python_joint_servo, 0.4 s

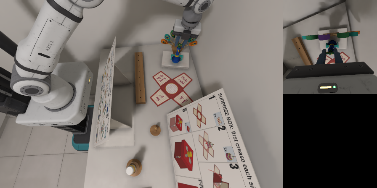R joints -18 47 69 9 67 -64, 671 237 151, -10 12 -99, 98 -18 -12, 26. Torso joints 485. Camera 504 -273 636, -6 44 -90, 100 -1 -7
arm.servo_j([-0.322, 0.820, 1.206, 0.154, 1.176, -1.124])
arm.gripper.move(0.026)
torso.move(0.485)

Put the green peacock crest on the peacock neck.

arm.servo_j([-0.322, 0.822, 1.208, 0.154, 1.172, -1.125])
arm.gripper.move(0.042)
